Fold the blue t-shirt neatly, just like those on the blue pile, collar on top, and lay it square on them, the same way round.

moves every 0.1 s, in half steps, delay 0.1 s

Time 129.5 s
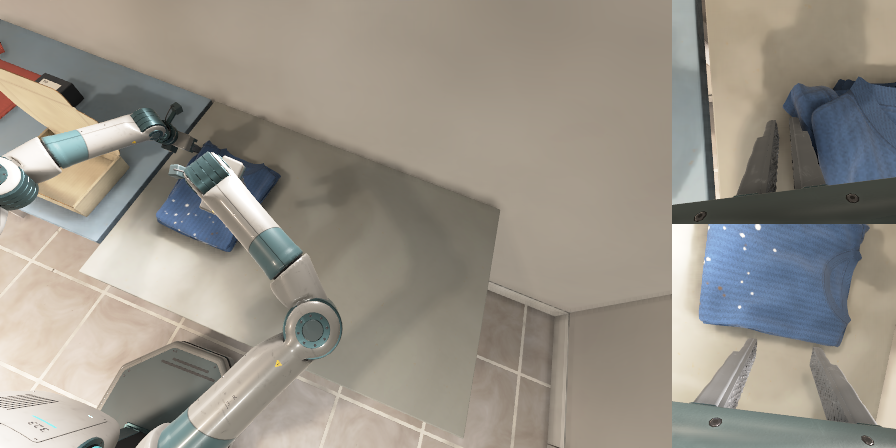C564 R453691357497593536536467588062e503646266 L397737429516590540593500463014e329662340

R551546562504504487500e480518525
R550548561505504488490
R548552560504502490500
R548554557504502490491
R544554553504502490500
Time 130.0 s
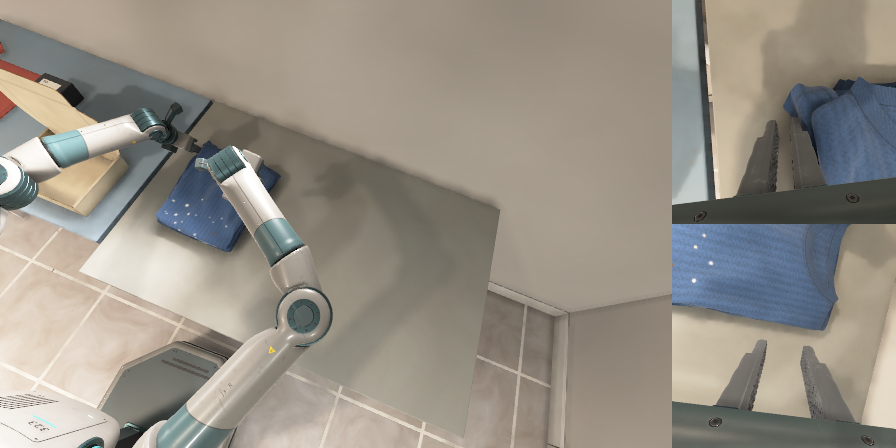C564 R464702371506593537535463586032e499650271 L397737429516590540593500463014e329662340

R541554550504502490492
R535552545502502491500
R533548541502502491494
R527546535
R526542531503502494496
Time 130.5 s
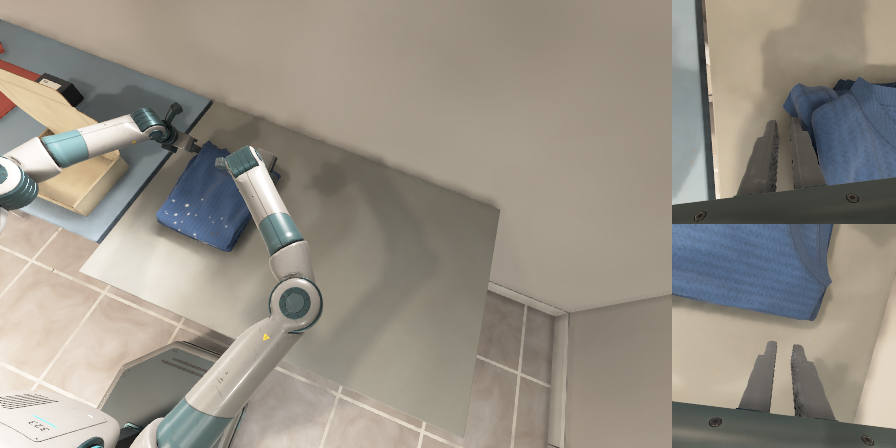C564 R473713381512592538534460585018e495656276 L397737429516590540593500463014e329662340

R520534526503502494500
R515528519
R508516512503500497500
hold
R503502500501500499500
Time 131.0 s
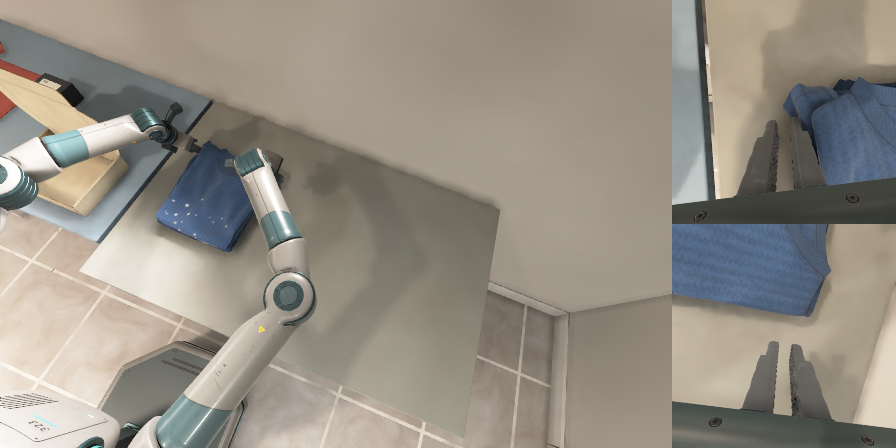C564 R476720386515591539534459585014e493660278 L397737429516590540593500463014e329662340

hold
R500498497
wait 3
R499496499
hold
hold
R499504501
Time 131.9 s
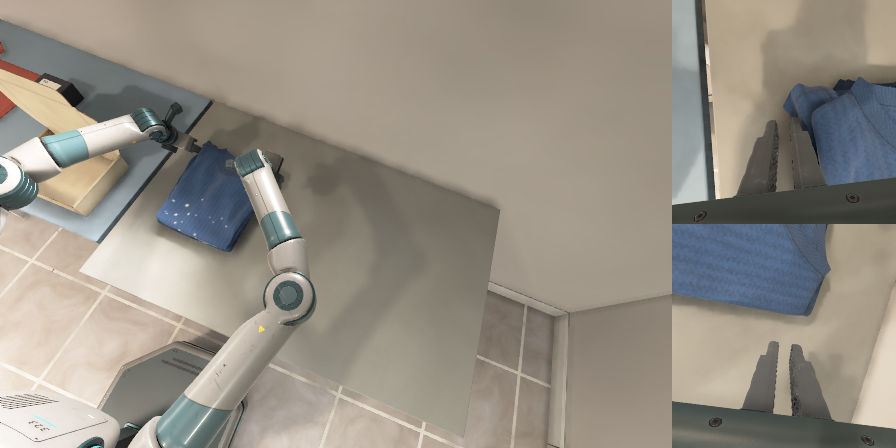C564 R477720386515591539533458584014e493659279 L397737429516590540593500463014e329662340

R499512504
R502520507
R503524511
R504528514
R502530515
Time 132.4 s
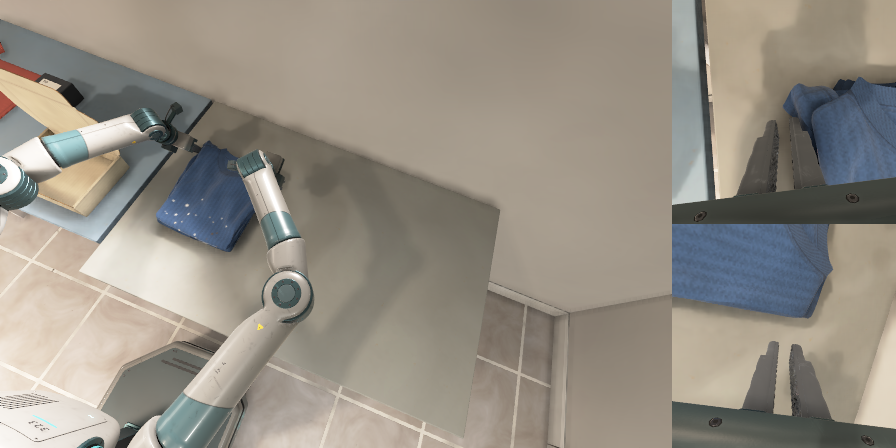C564 R477724388515591539533458584014e492662280 L397737429516590540593500463014e329662340

R504534514
R504536514
R504540517
R501540517
R495540517
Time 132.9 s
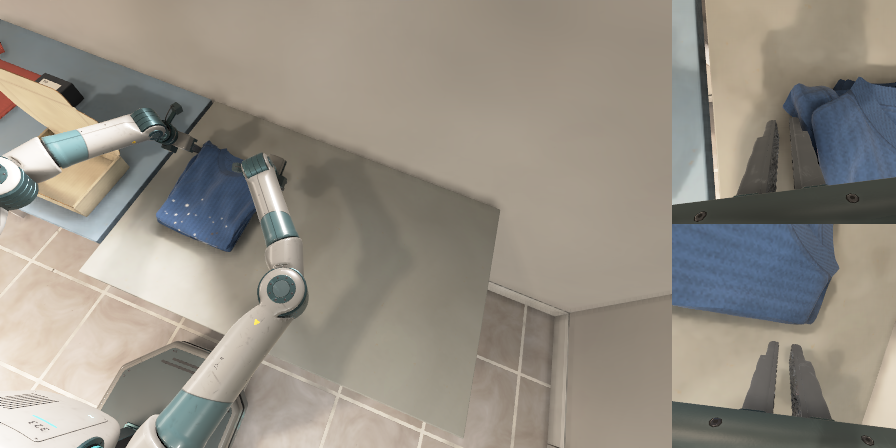C564 R478733392515591539533458585014e488667283 L397737429516590540593500463014e329662340

R491538516
R486524512
R483512509
R483502507
R482498505
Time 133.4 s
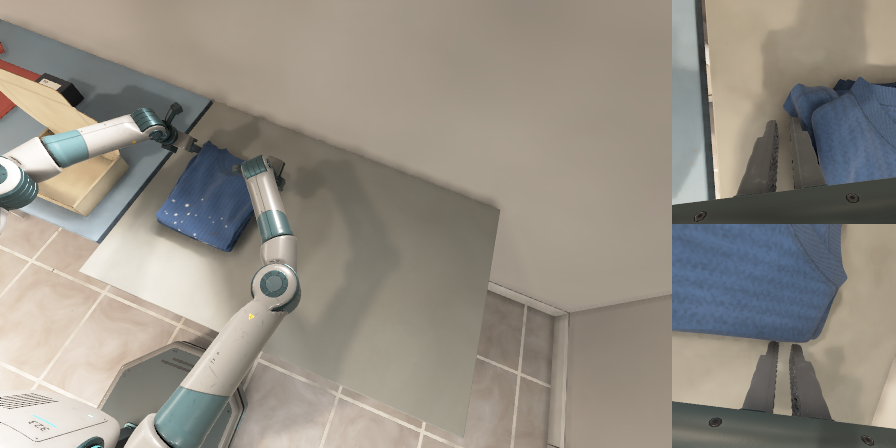C564 R476738395515591539533458584014e484670286 L397737429516590540593500463014e329662340

R480496504
R480496504
R483494504
R485492502
R487490502
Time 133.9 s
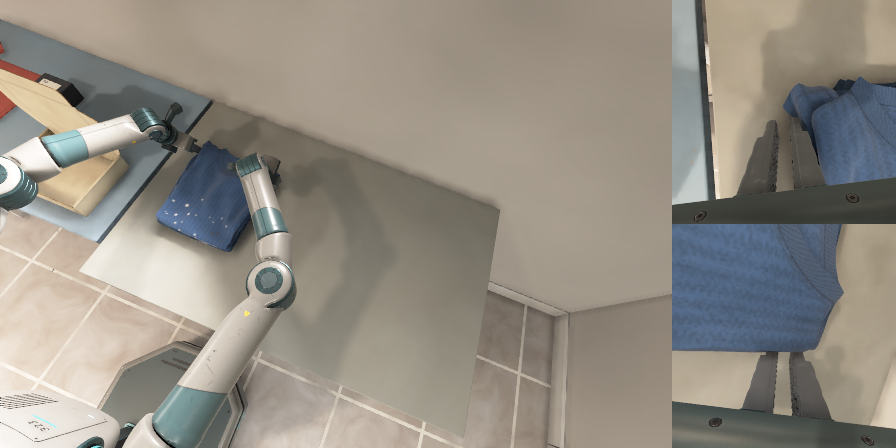C564 R472738397515591539533458584014e482670287 L397737429516590540593500463014e329662340

R489490501
R489492501
R492494500
hold
hold
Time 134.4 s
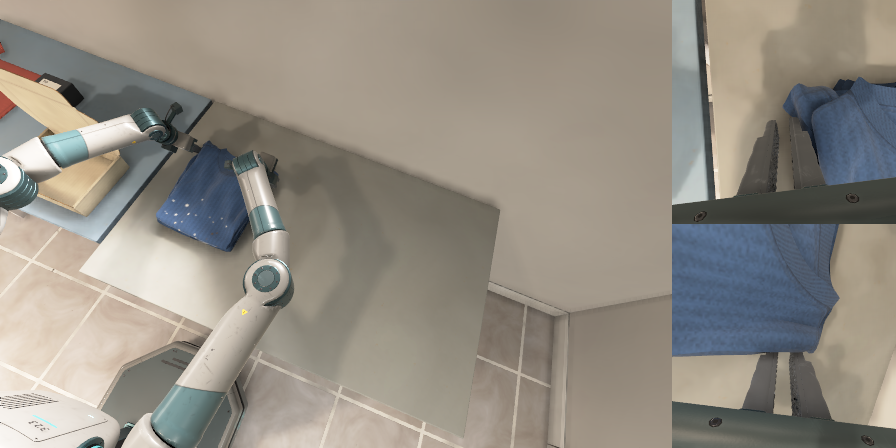C564 R471737397516591539533458584014e480669288 L397737429516591540593500463014e329662340

hold
R505496494 L489496501
R515494489 L478494504
R525492485503500500500 L468492506
R527488482 L465488506
R523482480500500500500 L469480502
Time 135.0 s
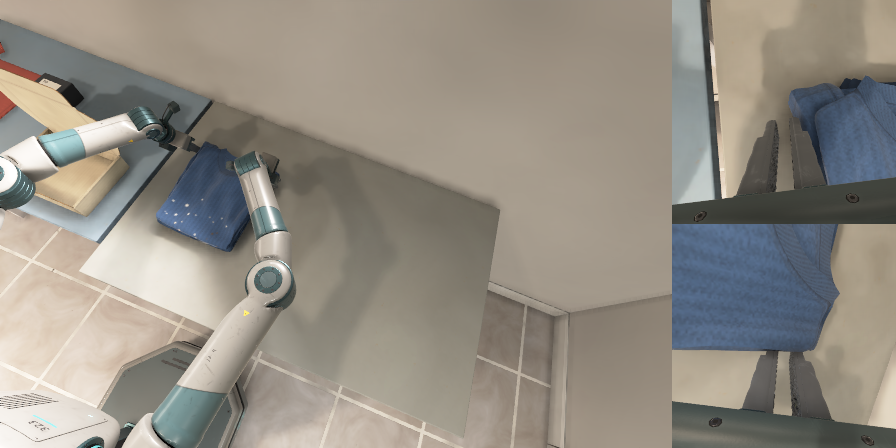C564 R473736396516591540533457584014e484669286 L394737430516590540593500463014e325662340

R515474481 L473472497499500501500
R506460478 L478458488496500502500e494474497
R502448477496500502500 L478442483e489462498
R497436473 L482428475496500502500e481458494
R496430469496500502508 L483424468496500502509e480458495
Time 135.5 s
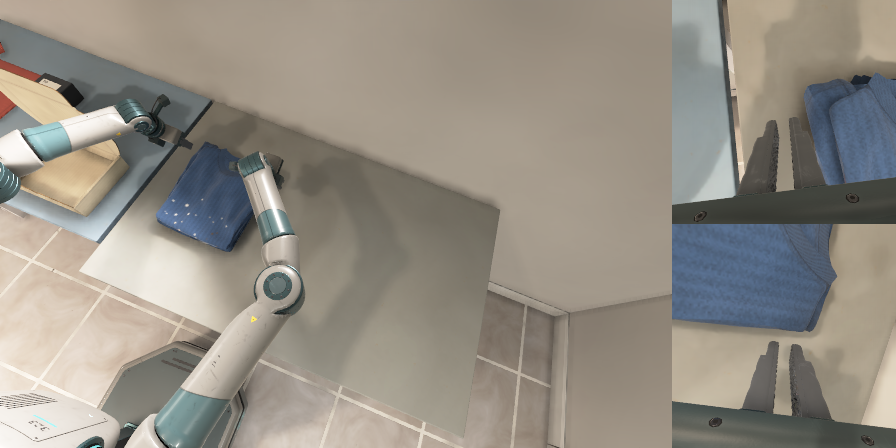C564 R475729392515591539533459585014e488664283 L389729429515591538593500463014e320654340

R493426466497498503500 L487424464494500503500
R491428465496498504519 L491426459494500503520
R485430463496498507500 L498428455492500503500
R482432460496500507530 L502430450492500503532
R477432457496500507500 L507430444492500503500
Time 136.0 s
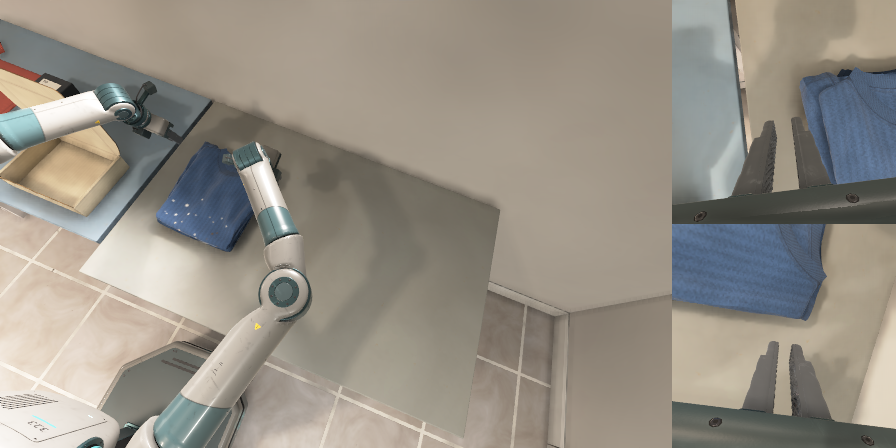C564 R474714385512592537534461586038e492656279 L387714421514593535593500463046e315644338

R472432456496498507512 L510430439492500503511
R471430455496498507500 L514430434492500503500
R469432453496498507511 L516432434492500503511
R466434454496498507500 L518434433492500503500
R466434454496500507510 L518436433492500503512
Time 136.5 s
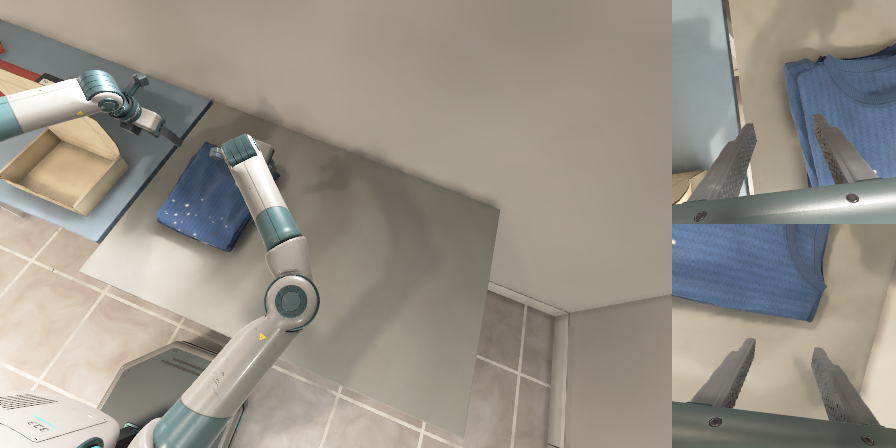C564 R468700376507593535535465587067e496649274 L390699408511595529593500463068e314634336

R469436453496500507500 L516438434492500503500
R468438455498498509514 L515442435492500503513
R469444456498498509500 L512444438492500503500e516464485
R471446458498498509513 L511448440492500503512
R472450459496500507500 L508450443492500503500
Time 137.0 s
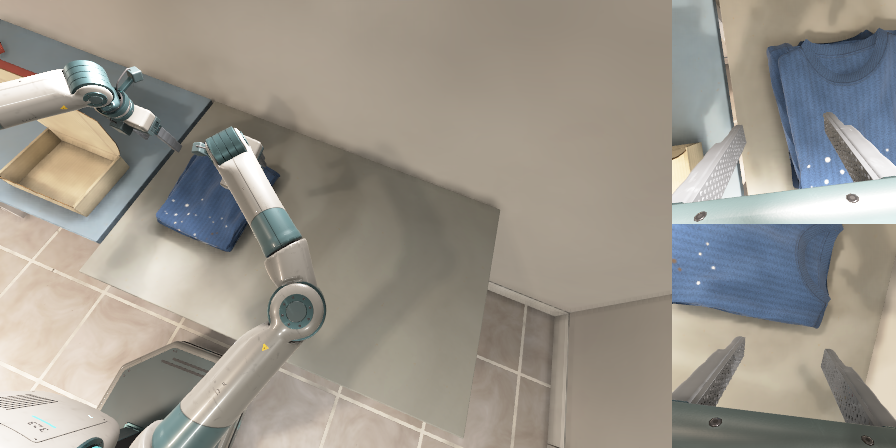C564 R462689368502594534536468588091e498644271 L393688396509596525593500463093e315628333

R471452460496498507510 L507454444492500503510
R473456465497498506500 L507458447493500502500
R474462466497498506508 L506464452493500502508
R477466469497500506500 L508466456493500502500
R480468471497500506506e498484496 L506470460494500503505
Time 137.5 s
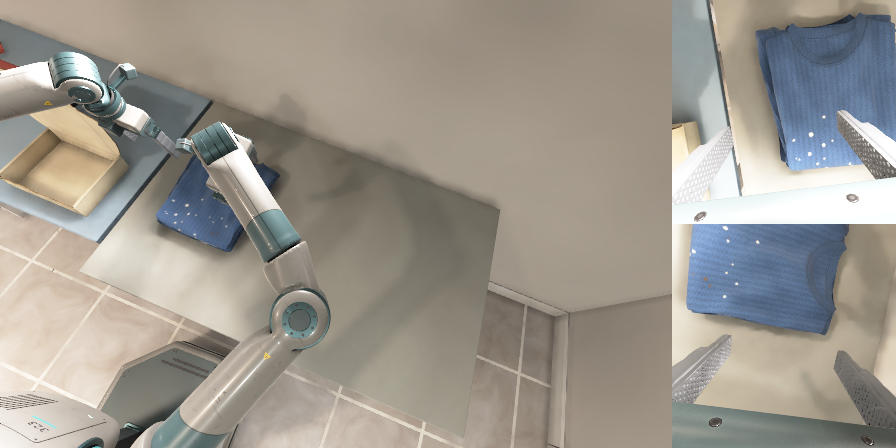C564 R456679360496595532537472589122e499639268 L395678384508598519593500463123e316620330

R482474475e498486496 L505474464496500502500
R485478478499500504500e500486494 L503480470
R489486485e499494499 L500486482497500500500
hold
hold
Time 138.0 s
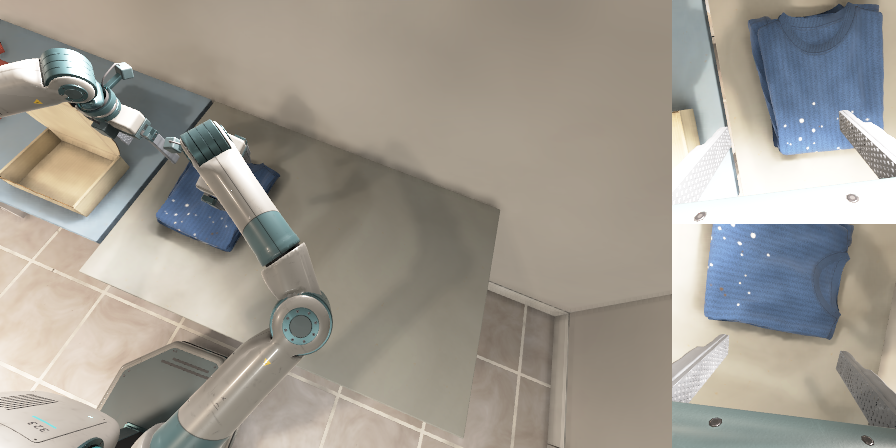C564 R453674356494595531538474589128e499636266 L396674379506598517593500463128e316618328

hold
hold
L498498496
hold
hold
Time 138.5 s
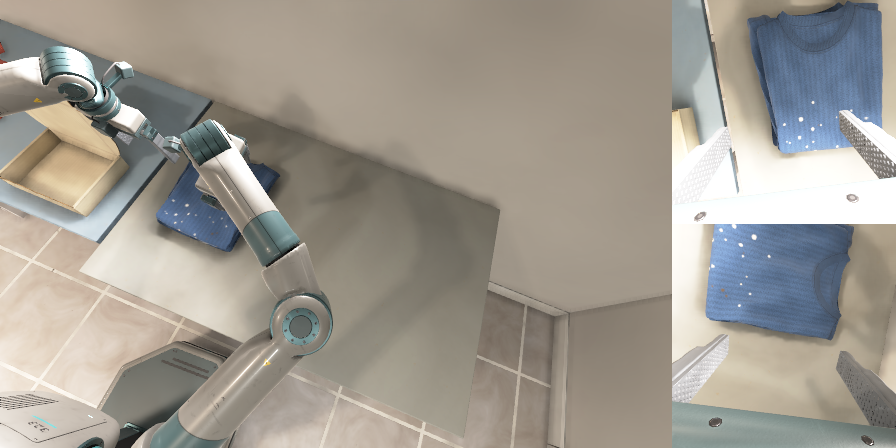C564 R453674356493595531538474589128e499636266 L396674378506598516593500463128e316618328

L497498497
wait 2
R502502504501500499496 L495504506501500499496
R509510511500500497490 L492510517503500500490
R514516518 L490516526
R515520522500500497492 L489520533504500498493
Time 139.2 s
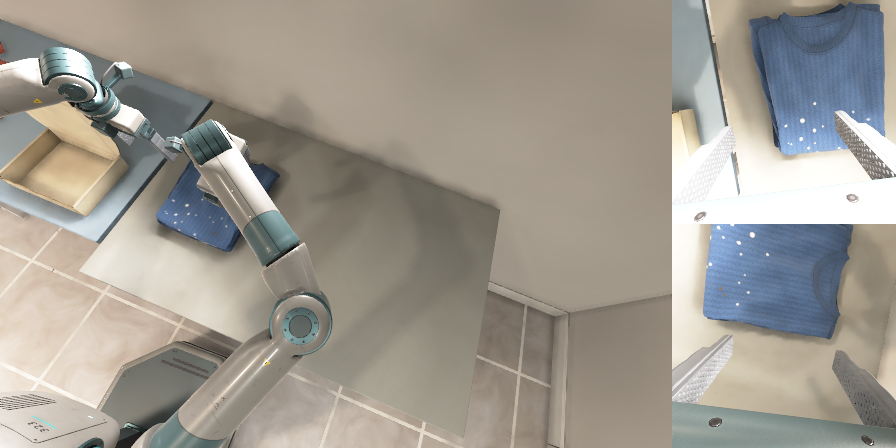C564 R454675357494595530537474589118e499637267 L395675381507598517593500463118e316619329

R518522525501500496500 L488524537
R520526526503500494492 L485526540504500498491
R520530529503500494500 L485530543504500498500
R523534531503502494490 L485534546507500498490
R524536536503502494500 L486536549
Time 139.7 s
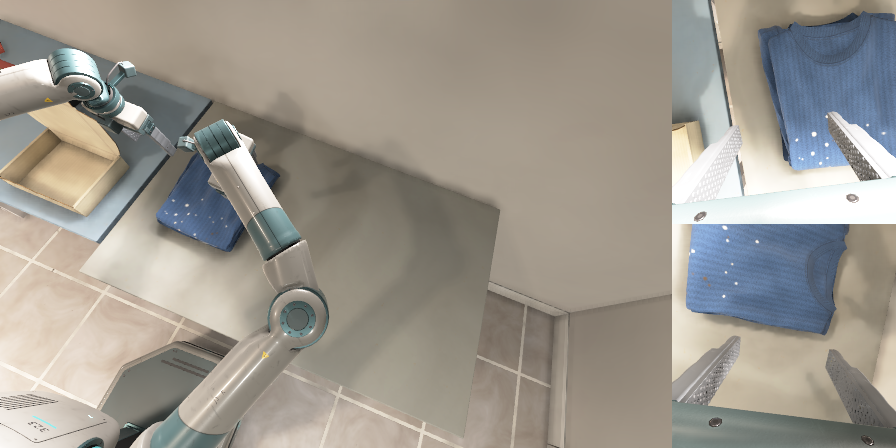C564 R458682363498595531537472589092e498640270 L392681390508598520593500463092e315624331

R524538536503502494489 L484540550506500497489e504528514
R527542535501502493500 L484542553506500497500
R529546537501500493488 L484546553508500497488
R529550540502500491500 L486552555508500497500
R529554540504500493488 L486554555508500497488
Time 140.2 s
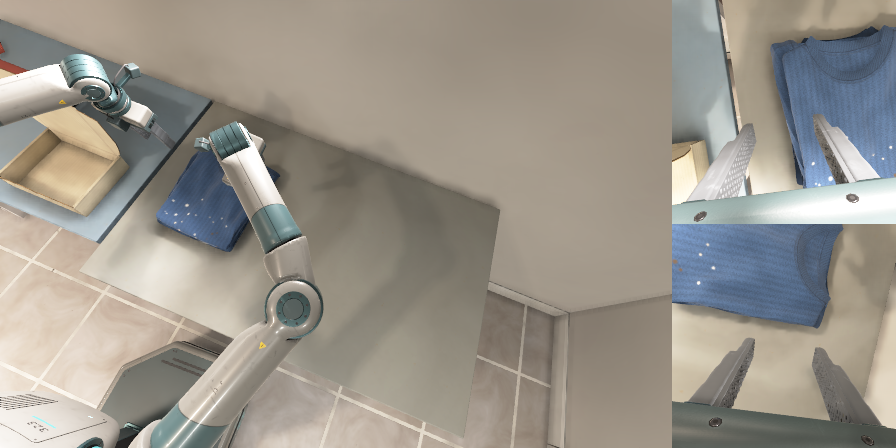C564 R464691372502595532536470588069e495644273 L390691401510597524593500463069e315630334

R527556538504502493500 L489556554508500497500
R529558540502502491489 L490558553508500497489
R527564538502502491500 L491562551508500497500
R526568540502502491490 L493568550507500498491
R526574540504502493500 L494576551507500498500
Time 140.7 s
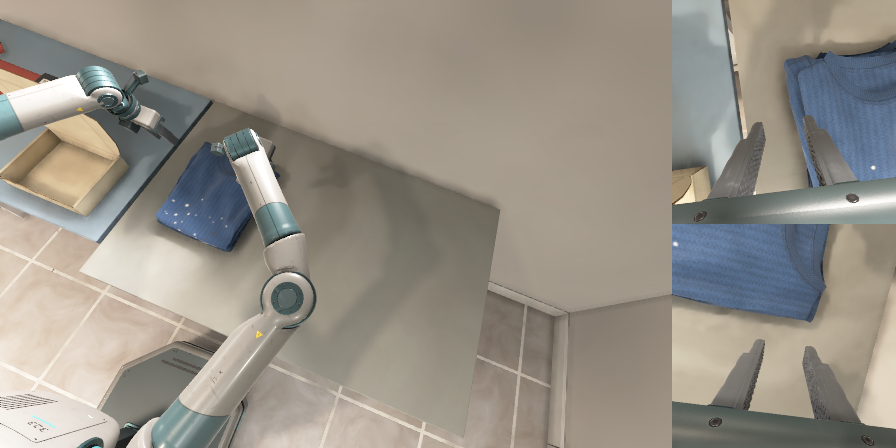C564 R470705380508594533535467587036e492651278 L388704413512595528593500463037e316639337

R526580540503500494491 L495580550507500498490
R527586538503500494500 L497584548507500498500
R526586537503500494490 L498586544507500498490
R523584534503502494500 L499584540508500497500
R517578529503502494497 L500580533508500497497
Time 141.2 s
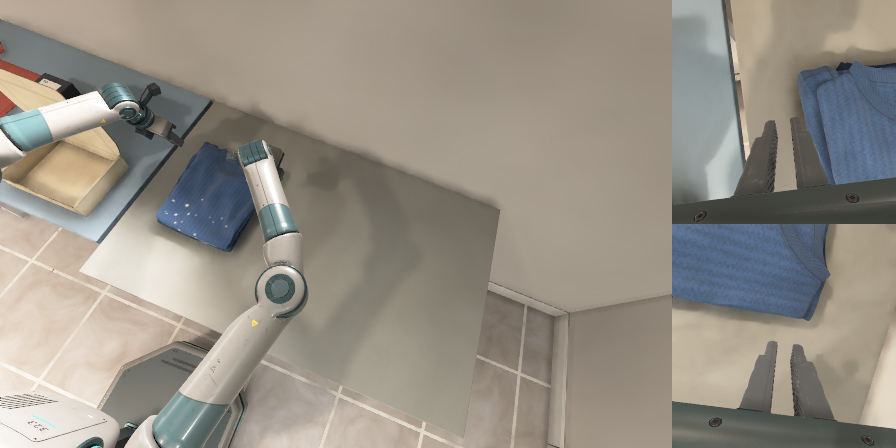C564 R476723389512593534534464587017e488661283 L387723424513594532593500463017e320652340

R511570523 L501570525
R505560518503500497500 L505562515504500498500
R498548517 L512552508
R494540513 L517542502
R488524511 L518528498
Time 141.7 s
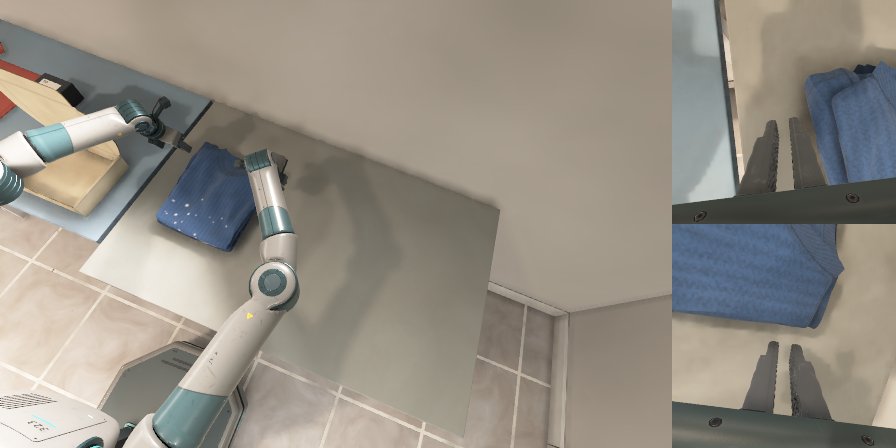C564 R477736394514593534534463586014e483669286 L389736428514593535593500463014e323661341

R486512506 L515514495
R486502504 L515502492
R485498502 L517496491
R485494502 L515494489
R485494502 L514494491
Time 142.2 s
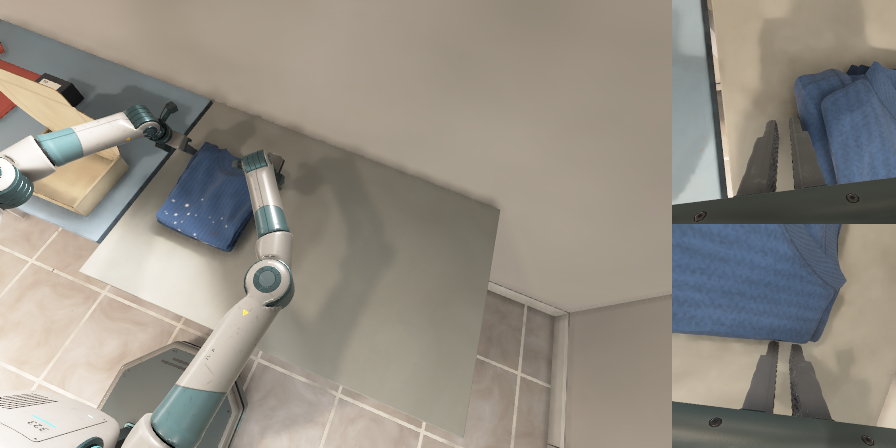C564 R474737395514593535534463586014e481670288 L393738427514593535593500463014e326662340

R485492502 L512492492
R485494502 L512492492
R487494502 L511492491
R489494501 L511494491
R489494501 L511494491
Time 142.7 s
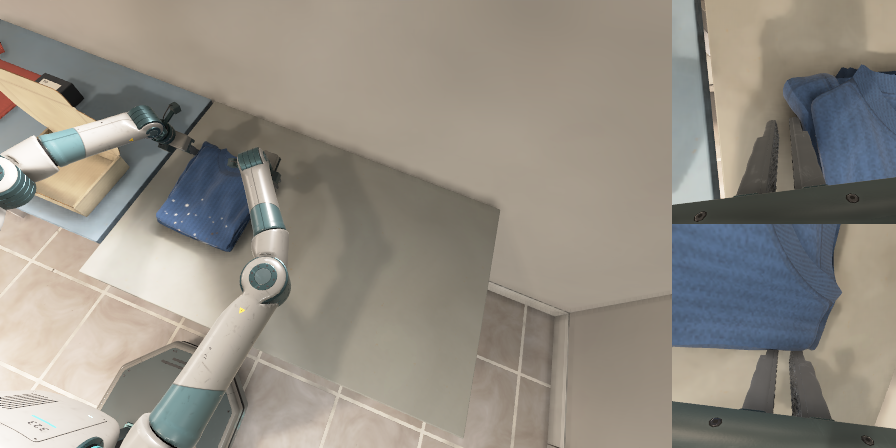C564 R472737397514593535534463586014e478669289 L395737426514593535593500463014e328661340

R489494501 L511494491
R489494501 L510494492
R489494501 L510496492
R489494501 L510496492
R487494502 L511496491
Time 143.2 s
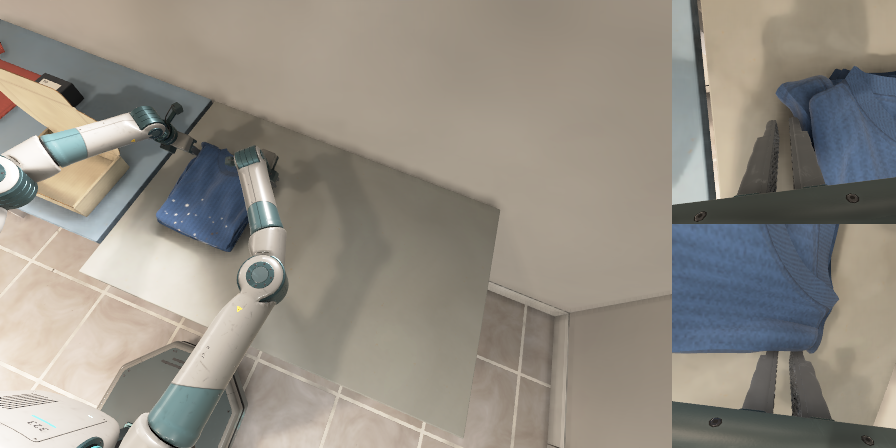C564 R470736397514593534534463586014e477669290 L397736425513593535593501463013e329661340

R487494502 L512496492
R485494502 L514496491
R485494502 L514496491
R485496502 L515498489
hold
